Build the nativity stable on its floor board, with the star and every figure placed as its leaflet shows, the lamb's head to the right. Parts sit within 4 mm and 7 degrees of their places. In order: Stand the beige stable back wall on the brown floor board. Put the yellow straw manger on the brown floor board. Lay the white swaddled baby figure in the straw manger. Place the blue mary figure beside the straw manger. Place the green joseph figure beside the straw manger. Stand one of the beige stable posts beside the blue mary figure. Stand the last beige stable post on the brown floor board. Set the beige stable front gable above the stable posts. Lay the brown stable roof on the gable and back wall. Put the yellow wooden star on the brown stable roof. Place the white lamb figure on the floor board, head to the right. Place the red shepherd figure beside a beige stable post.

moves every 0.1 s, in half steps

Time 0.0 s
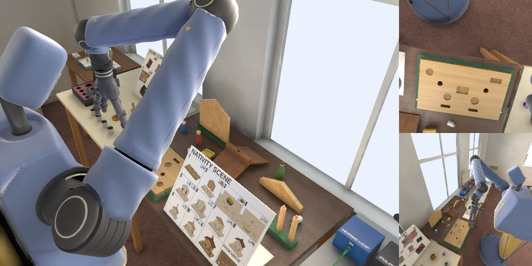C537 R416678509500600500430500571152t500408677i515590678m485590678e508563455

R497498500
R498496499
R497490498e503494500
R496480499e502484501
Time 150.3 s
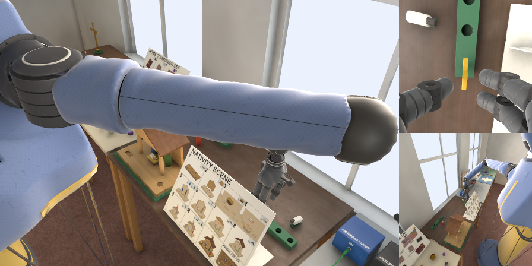C537 R561731454499600500422500438030t500473677i515526678m485526678e566583364

hold
R496498498
R496502498
R497510500
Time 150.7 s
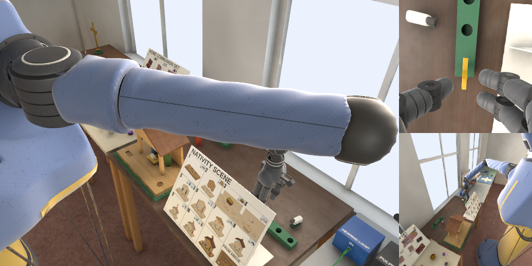C537 R561731454500600500422500438030t500473677i515526678m485526678e565583364

R497522500499498499500
R497534500
R497540500
R499536499501500499500
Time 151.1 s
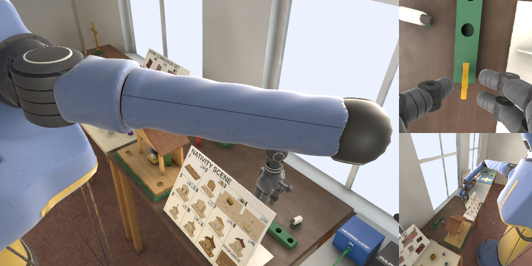C537 R561738454500600499422499437030t500473677i515526678m485526678e566587367

R497528500
R496520498
R497514500
R497506500
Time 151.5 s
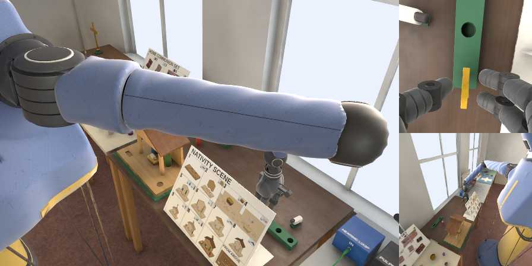C537 R561744454500600500422500437030t500473677i515526678m485526678e566589369

hold
hold
Rt500505500i500496500m500495500
hold
Rt500505500i500495500m500495500
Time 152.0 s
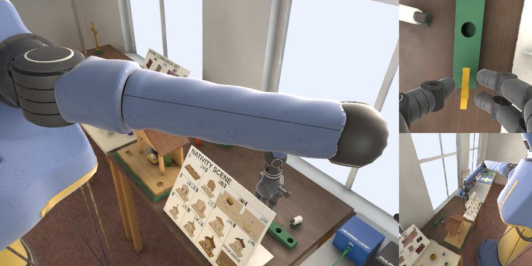C537 R561744454500600500422500437024t500477677i515523678m485523678e566590369

Rt500505500i500495500m500495500
Rt500505500i500496500m500495500
Rt500505500i500495500m500495500
Rt500505500i500495500m500495500
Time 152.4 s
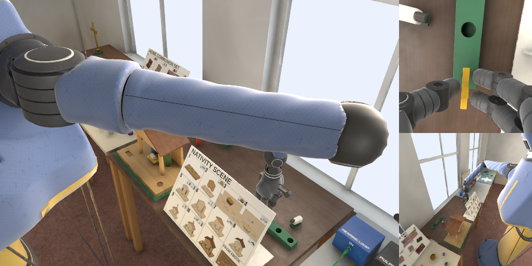C537 R561744454500600500422500437012t500483677i515517678m485517678e566590369

Rt500505500i500495500m500495500
Rt500505500i500495500m500495500
Rt500505500i500495500m500495500
Rt500503499i500498499m500498499
Rt500508496i500495497m500494497
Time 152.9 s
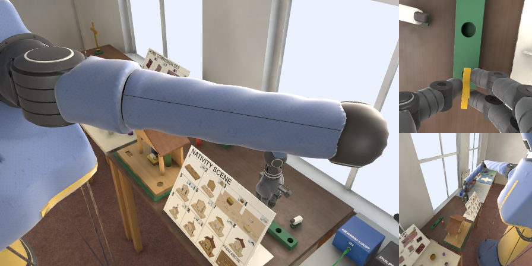C537 R561744454500600500422500437005t500486678i515514679m485513679e566589369

Rt500513493i500491495m500490495
Rt500514493i500489496m500489495
R497492500t500514494i500489496m500488496
R497484500
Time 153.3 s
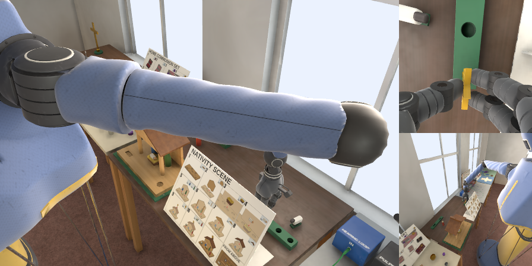C537 R561744454500600500422500437003t500488676i515513678m485513678e566589368

R497476500
R497470500m500489495e500486494
R497472500
R497478500
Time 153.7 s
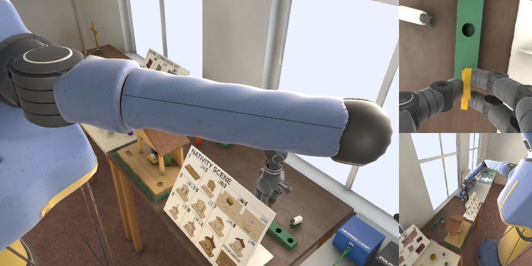C537 R561739454500600500422501437003t500488676i515513678m485512678e566587367

R496486498
hold
hold
R499496501
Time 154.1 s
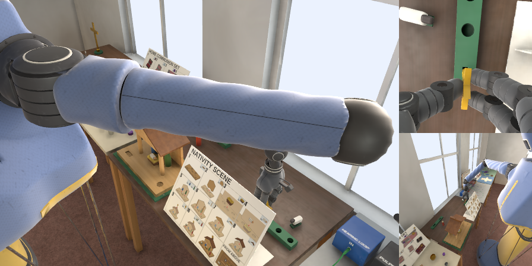C537 R560737454500600500422500437003t500488676i515513678m485512678e566586366

hold
R497496500
R496494498
R493480504
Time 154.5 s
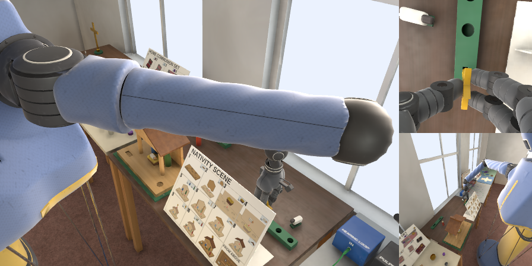C537 R561737454500600500422500437003t500488676i515513678m485512678e566586366

R487464512
R472454526
R459452541499500501500
R446448559e510482551
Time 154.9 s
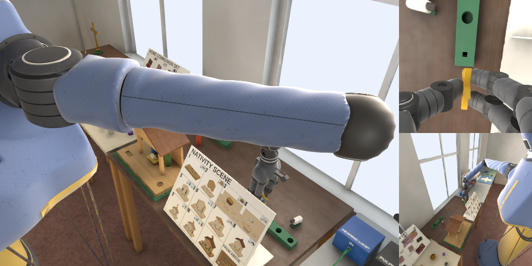C537 R555729460500600500422500437003t500488676i515513678m485512678e566584368

R439444569e510482562
R437442573
R436442572499498501500e507482574
R436444572e505480578
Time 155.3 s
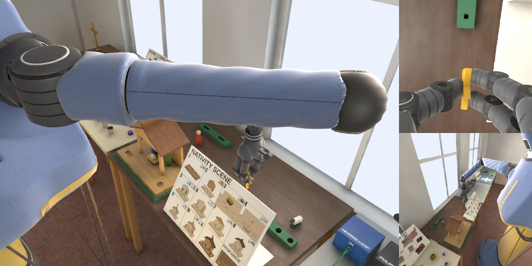C537 R544718473500600500422500437003t500488676i515513678m485512678e568579383

R436444572e502480575
R435444570499500501500
R432444570
R429448568e494478583
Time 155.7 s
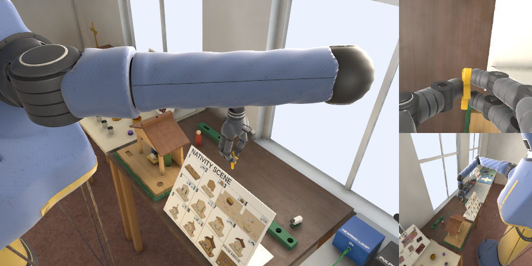C537 R529705490500600499423499437003t500488676i515513678m485512678e568575401

R426448567e492472582
R423448565499500501500e488480583
R422450563e485478583
R421454562499498501500e482482583
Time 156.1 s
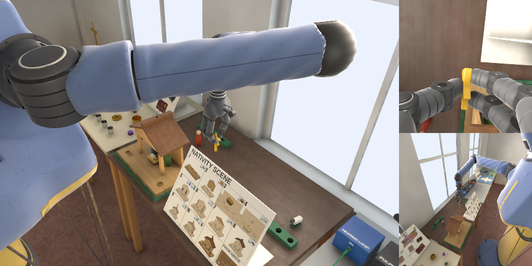C537 R512695505499600499423499437003t500488676i515513678m485512678e565569420

R416454560e479474583
R414458557e469448593
R411456554e467442587
R410458553e465466583
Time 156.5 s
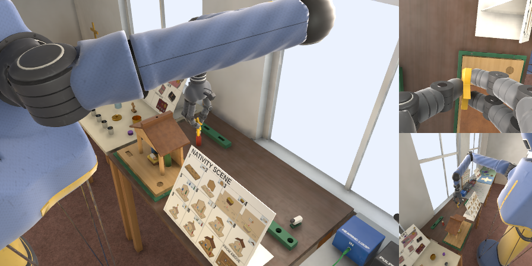C537 R494685517499600499423498436003t500488676i515513678m485512678e558558441

R408462549500500503500e464486578
R408462551e456462581
R408464549e444442583
R407464550499498501500e444456581
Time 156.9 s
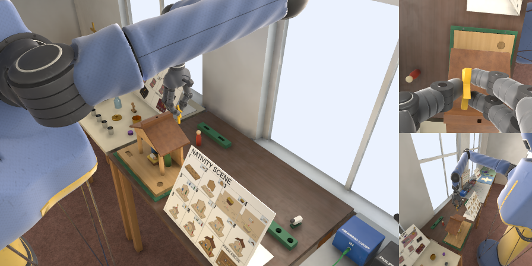C537 R475678528498600499423498436003t500488676i515513678m485512678e547549460

R408466549e451484574
R418474545e456494564
R433484539e462498553
R447502531e469508543
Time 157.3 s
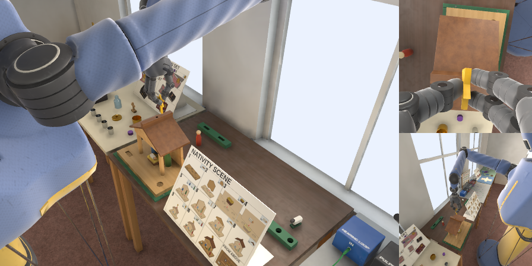C537 R457673538498600498424497436003t500488676i515513678m485512678e536546476

R463516525
R478522515
R487522507
R494512503
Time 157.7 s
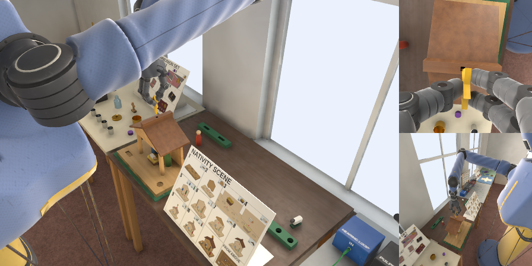C537 R452677542497600497424496436003t500488676i515513678m485512678e532549481

hold
hold
hold
R497504500
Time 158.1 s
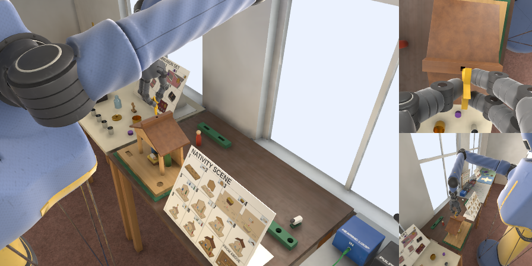C537 R452678542497600498424497436003t500488676i515513678m485512678e532550482

R500510500501500501500
R500512500
R500512500
R497512500
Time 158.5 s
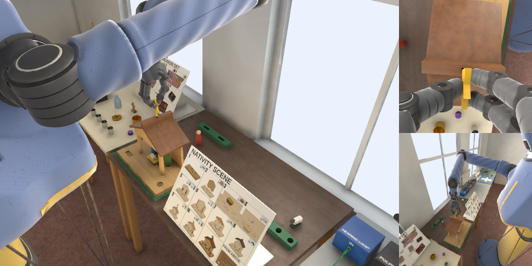C537 R452680542496600498424496436003t500488676i515513678m485512678e533552481

R496510498
hold
hold
hold
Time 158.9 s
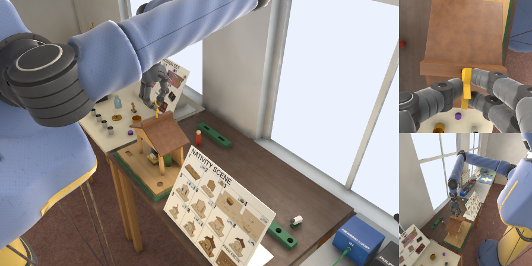C537 R452682542496600498424496436003t500488676i515513678m485512678e533553481

R497506500
R497514500
R497514500
R497510500
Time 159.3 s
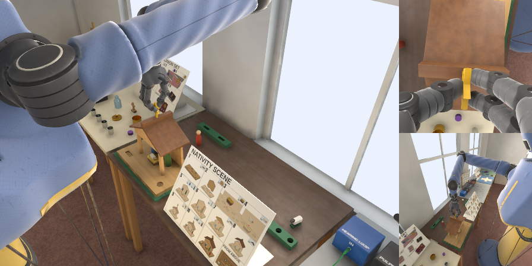C537 R452685542496600498424496435003t500488676i515513678m485512678e533555482

hold
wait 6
Rt500507497i500495498m500494498
Rt500501500i500499500m500499500
Rt500498500i500502500m500501500
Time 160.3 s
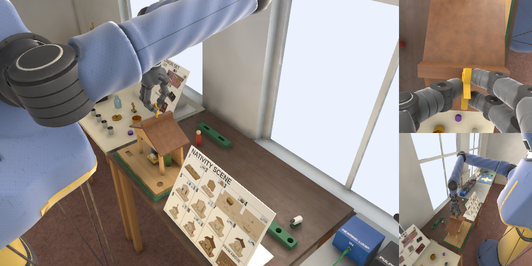C537 R452685542496600498424496435004t500487677i515514678m485513678e533555482

R497498500t500497500i500503500m500503500
Rt500496500i500504500m500504500
Rt500493500i500506500m500507500
Ri500504500m500505500
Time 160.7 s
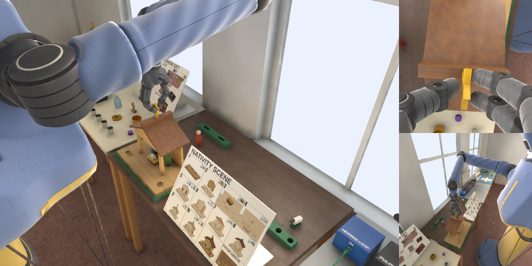C537 R452685542496600498424496436015t500481677i515519678m485518678e533555482

hold
hold
Rm500501500
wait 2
R497480497
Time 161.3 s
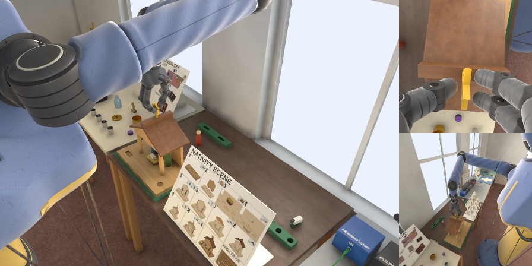C537 R452685542496600498424496436020t500478677i515520678m485521678e533555482

R499462496500504500500t500498500i500501500m500501500
R502448487501516499500e512468478
R505440479501528499500t500498500i500502500m500502500e518468469
R509440466501534499500i500502500e522468460
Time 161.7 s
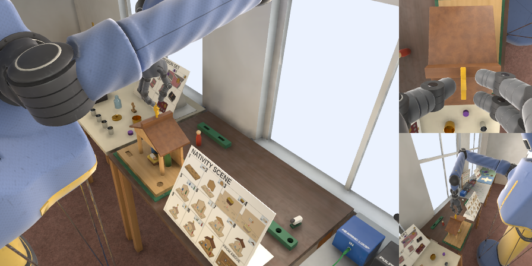C537 R454673539497600500415497447023t500477677i515521678m485522678e536549478

R515448455501538499500t500498500i500503500m500502500
R525462451500538500500
R537478449500536500500t500498500i500502500m500502500
R547494450501536499500
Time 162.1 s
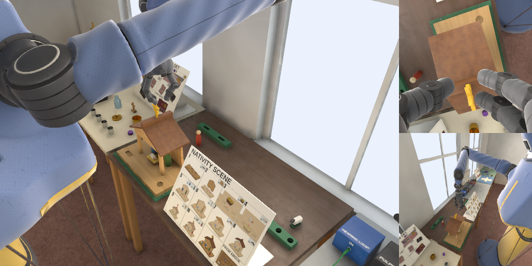C537 R460667529498600502405498470026t500475677i515524678m485523678e543545466

R551504455501536499500t500498500i500502500m500503500e543512435
R552512456501536499500m500502500e538512436
R553516458501538499500t500497500i500503500m500503500e531500437
R555518459500538497500t500498500i500502500e528500440
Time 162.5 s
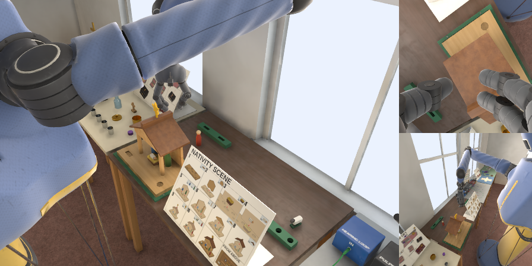C537 R474670519500600504400500502032t500472677i515526678m485526678e551546452

R556518460500536497500t500498500i500502500m500502500e530510439
R555522462500536497500e531520437
R555524462500538497500t500498500i500502500m500502500e528522440
R556522463500538497500e527524438
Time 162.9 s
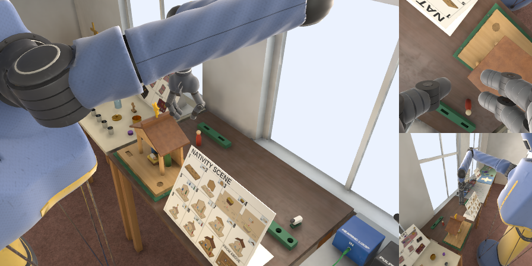C537 R487675510502600504404501530035t500470677i515528678m485528678e557549439

R555522465502536496500t500498500i500503500m500502500e526524440
R555526465502536496500t500498500i500502500e524522438
R555526465500538497500t500498500i500502500m500502500e520522443
R555526465500538497500t500498500
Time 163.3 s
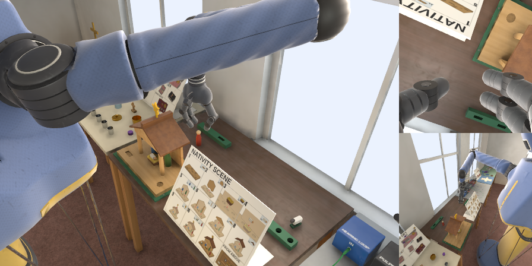C537 R500681503505600504417502555040t500468677i515530678m485530678e562553427

R553526466500536497500t500498500i500502500m500503500
R555528465500536497500
R556528466499538496500t500498500i500503500m500502500e514522448
R555530467499538496500i500502500e511520454
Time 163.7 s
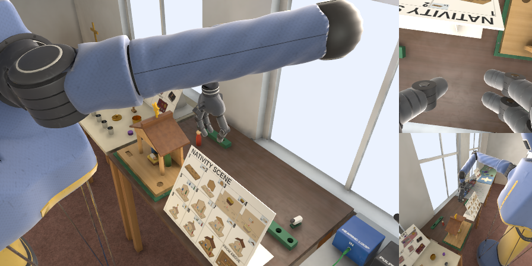C537 R513688495508600502436504576044t500466677i515533678m485533679e565559416

R552530467499536496500t500498500i500502500m500502500e511522454
R553530466500536497500t500498500e508524451
R555530467500538497500t500497500i500502500m500503500e507524455
R555532467499538496500t500498500e507524461
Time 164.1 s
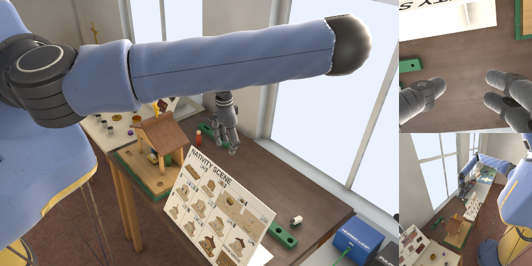C537 R526695488510600499460505591049t500463677i515535678m485535679e567563406

R555530470499536496500t500498500i500503500m500502500e505522465
R553534469499536496500i500502500e505522462
R553534469500538497500t500498500i500502500m500502500
R553532469500538497500
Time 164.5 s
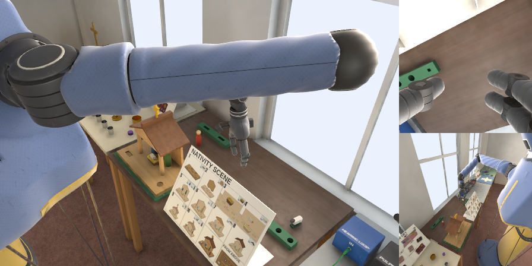C537 R538703482510599495487506599053t500462677i515537678m485537679e568568399

R550532469497536497500t500498500i500502500m500503500
R553534469497536497500t500498500i500502500
R553534472500538497500t500498500i500503500e501520475
R552536470500538497500t500498500
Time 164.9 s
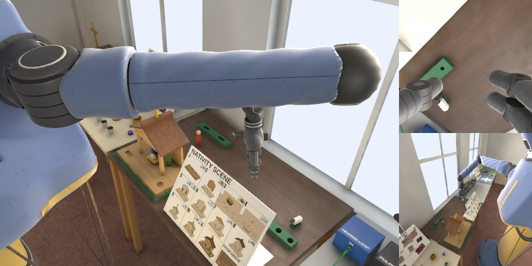C537 R549711476510599491512508599056t500460677i515539678m485539679e568572393

R552534470497536497500t500497500i500503500m500502500
R553534469497536497500t500498500i500502500
R553536472499536499500t500498500i500502500m500503500
R553536469499536499500e500520489
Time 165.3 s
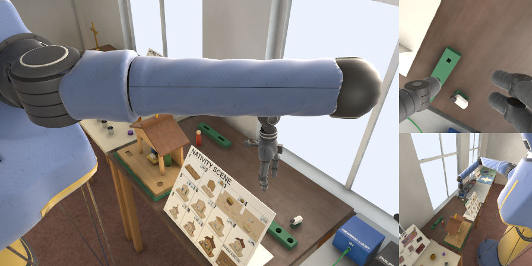C537 R561719469508599487539509592061t500458677i515541678m485540679e568577389

R553534469499538499500t500498500i500502500m500503500
R552534470499538499500t500498500i500502500
R552536470499536499500t500497500i500503500m500503500
R555536470499536499500
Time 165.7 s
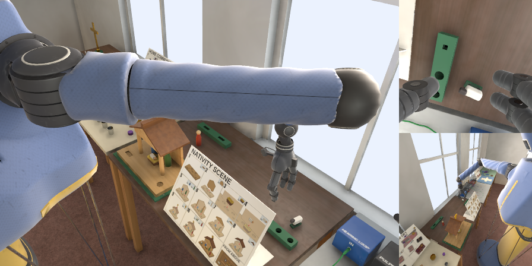C537 R575729462503598483566511574066t500455677i515543678m485544679e568582387

R555534470499536499500t500498500i500503500e500524503
R550534472499536499500i500502500e500524506
R547532474499534499500t500498500m500502500e500524508
R536530477499528499500i500501500
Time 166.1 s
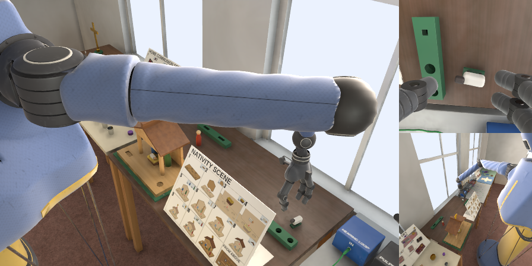C537 R586737456498598481583512554069t500453677i515545678m485545678e568586387

R526526484499522499500
R516524488499514499500
R506520492
R500508494501500499500
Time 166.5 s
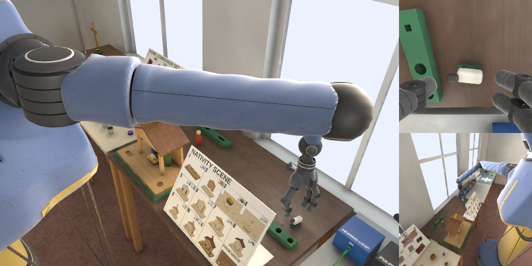C537 R590743453496598480588513546071t500453677i515546678m485546678e568590388

hold
hold
hold
hold
R497512497
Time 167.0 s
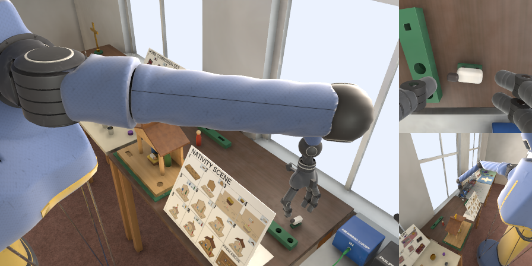C537 R590743453497598481588512547071t500453677i515546678m485546678e568590387

R496528493
R495536491
R497532491
R496526493
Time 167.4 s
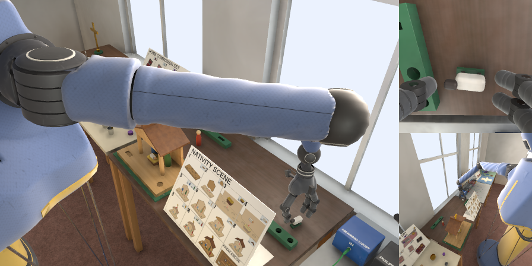C537 R589750452497598480588512547071t500453677i515546678m485546678e567594389

R496518496
R496506496
hold
hold
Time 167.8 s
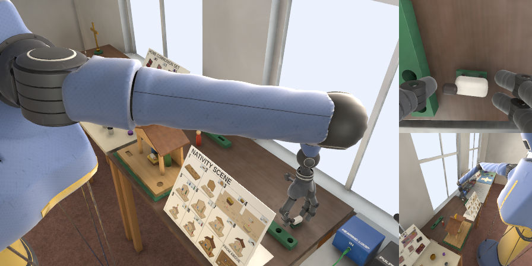C537 R589753451497598481588512547071t500453677i515546678m485546678e567596389

Rt500504500i500496500m500496500
Rt500505500i500495500m500495500
R497498500t500505500i500495500m500495500
Rt500505500i500495500m500495500
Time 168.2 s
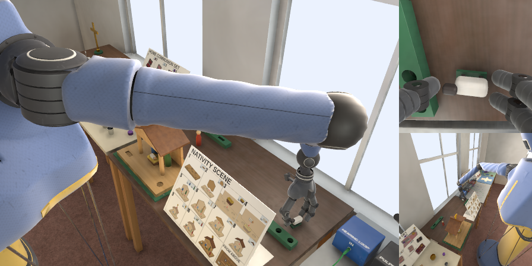C537 R589753451497598481588512547062t500457677i515541678m485542679e567596389

Rt500505500i500495500m500494500
Rt500505500i500495500m500494500
Rt500505500i500495500m500494500
Rt500505500i500495500m500494500
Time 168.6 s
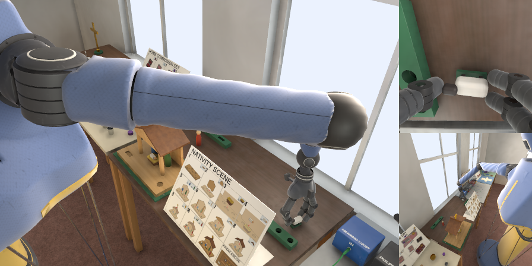C537 R589753451497598481588512547052t500462677i515536678m485536679e567596389

Rt500500499i500495500m500499500
Rt500504499i500497499m500496499
Rt500512497i500493498m500491497
Rt500519495i500489497m500486496
R497494500t500520495i500488497m500486496
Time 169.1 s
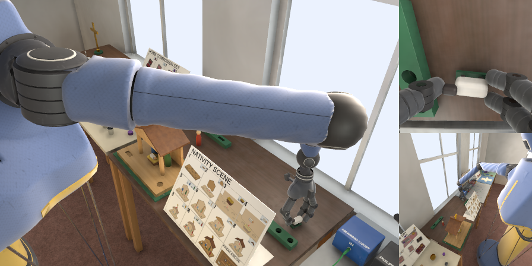C537 R589753451497598481588512547049t500463676i515534678m485535678e567596389

R497484500i500487497m500485496e501492507
R497472500m500484496
R497470500i500490498m500483496
R496474498m500482496
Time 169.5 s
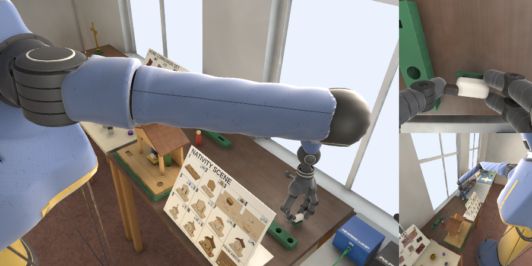C537 R589750451497598481588512547046t500465676i515531677m485536678e568593387

hold
hold
R499496501
hold
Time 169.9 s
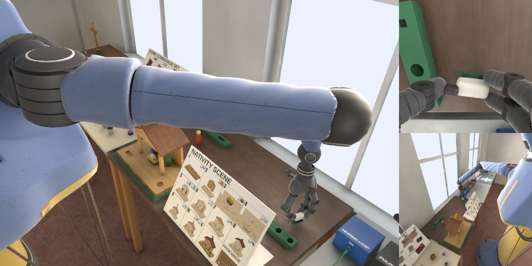C537 R589748451497598481588512547046t500465676i515531677m485536678e568592387

hold
hold
R496478504
R491456511
